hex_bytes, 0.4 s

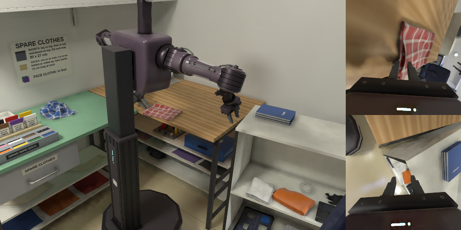R 348 690 1406, 33 91 26, 70 -42 57, 40. L -169 835 1865, 65 68 -34, 60 -73 -32, 22. Base. Camera 1661, 1 43 90, 100 -2 0

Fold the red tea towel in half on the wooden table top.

800800800800800800A377F9872882800800800CD9800800800
